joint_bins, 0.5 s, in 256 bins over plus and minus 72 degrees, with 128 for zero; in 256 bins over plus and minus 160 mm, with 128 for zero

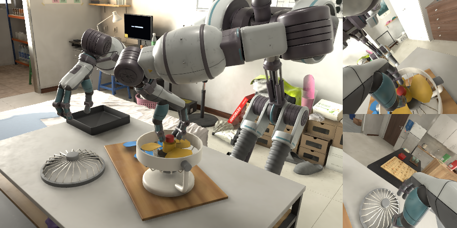R joints 73 42 -34 103 43 -84 28, 803 -263 202, 0 0 -100, 99 11 0, 57, tips 21 19 153, 34 96 155, 9 96 154. L joints 122 22 -108 83 124 -101 -134, 662 53 181, 0 -1 -100, 98 -22 0, 33, tips 21 -31 153, 33 -85 154, 9 -84 154. Torso joints 450. Camera 1283 684 586, -66 -66 -36, -72 70 3

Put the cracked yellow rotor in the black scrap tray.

128 128 128 128 128 128 128 121 128 128 128 128 128 128 128 128 128 128 128 128 128 128 128 128 52 128 123 128 128 130 128 128 132 128 128
